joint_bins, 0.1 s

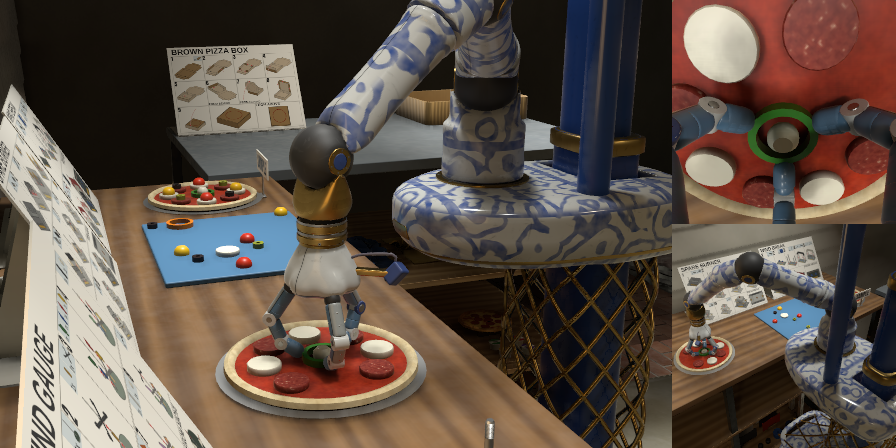R joints -63 59 -33 82 36 51 -11, 465 365 17, 0 -1 -100, 86 51 0, 47, tips 0 -32 135, 27 16 134, -27 16 135. Torso joints 523. Base. Camera 743 1281 459, -30 -91 -27, -95 31 -1

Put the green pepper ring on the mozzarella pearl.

128 128 128 128 128 128 128 80 128 126 129 130 129 129 126 129 129 128 128 128 128
